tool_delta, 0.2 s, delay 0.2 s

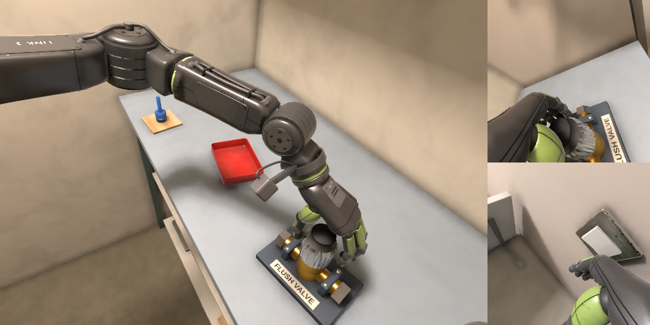R 283 147 103, 61 7 79, 78 -25 -58, 96, tips 15 -12 123, 21 106 124, 4 106 125, -13 107 122, -28 104 102. L 159 433 266, 0 100 0, -83 0 56, 68, tips 15 -5 125, 21 -88 126, 4 -88 126, -12 -88 122, -28 -90 109. Camera 1359, 4 67 74, 100 -6 0

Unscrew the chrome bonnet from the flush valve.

R500500500 L498500501500500570499t500500500i500500500m500500500r500500500l500501501
